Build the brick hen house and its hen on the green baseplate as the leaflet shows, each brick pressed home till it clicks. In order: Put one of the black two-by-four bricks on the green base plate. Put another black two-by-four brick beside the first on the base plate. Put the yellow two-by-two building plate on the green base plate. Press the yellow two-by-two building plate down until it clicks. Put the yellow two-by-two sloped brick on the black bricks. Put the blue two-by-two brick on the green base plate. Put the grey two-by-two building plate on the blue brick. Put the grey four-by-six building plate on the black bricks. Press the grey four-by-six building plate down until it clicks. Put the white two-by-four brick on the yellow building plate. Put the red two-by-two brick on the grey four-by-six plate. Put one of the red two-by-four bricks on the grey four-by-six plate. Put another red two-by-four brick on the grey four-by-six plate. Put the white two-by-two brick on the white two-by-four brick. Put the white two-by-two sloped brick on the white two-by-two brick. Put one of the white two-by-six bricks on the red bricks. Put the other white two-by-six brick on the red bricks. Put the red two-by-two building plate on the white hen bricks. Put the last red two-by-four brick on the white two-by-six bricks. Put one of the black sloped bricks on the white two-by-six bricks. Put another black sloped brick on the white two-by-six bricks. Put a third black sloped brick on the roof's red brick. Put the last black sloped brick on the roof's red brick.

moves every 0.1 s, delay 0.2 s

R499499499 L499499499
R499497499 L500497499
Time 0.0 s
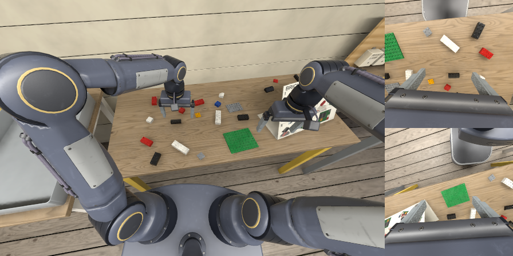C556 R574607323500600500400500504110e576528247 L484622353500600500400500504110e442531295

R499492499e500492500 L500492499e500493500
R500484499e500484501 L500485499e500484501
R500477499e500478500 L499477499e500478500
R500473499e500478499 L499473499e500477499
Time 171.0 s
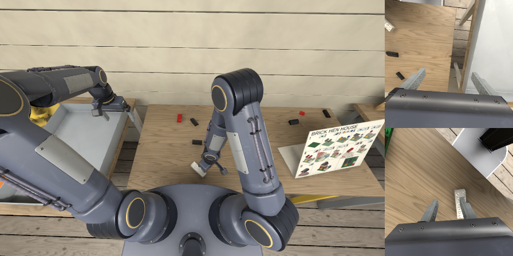C556 R515691316501600500427500431050e521554314 L416630355500600500400500504110e421532287

R488502500
R496500500
hold
hold
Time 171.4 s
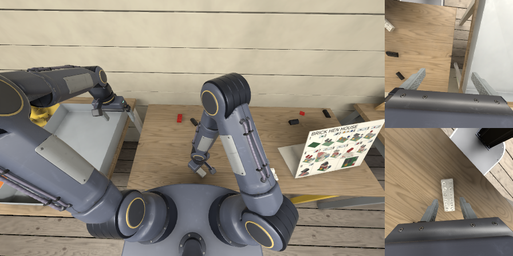C556 R507692317500600500429500430050e518556314 L416630355500600500400500504110e421532287

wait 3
R502500500
hold
hold
R501500499
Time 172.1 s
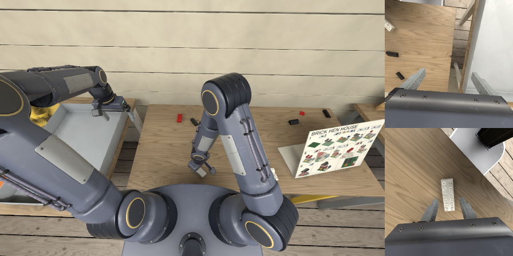C556 R507692317500600500429500430050e518556314 L416630355500600500400500504110e421532287

hold
R501503499
R501508499
R501515499
R501520500
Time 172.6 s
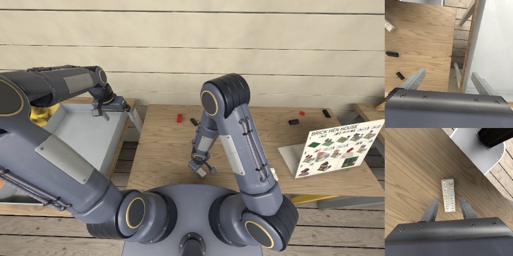C556 R507694317500600500429500430050e517557315 L416630355500600500400500504110e421532287

R501519500
R501514499
R501508499
R500503499
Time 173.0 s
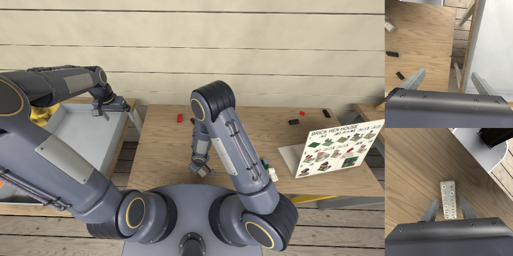C556 R508701317500600499429500430050e510564317 L416630355500600500400500504110e421532287

hold
hold
R501499499501500500460
R501499499501500500460
R501500499500500500460
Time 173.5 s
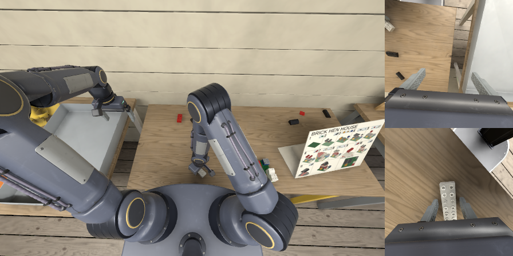C556 R507702317500600500429500430050e509565317 L416630355500600500400500504110e421532287

R501500499500500500460
R501500499500500500469
R501500499
hold
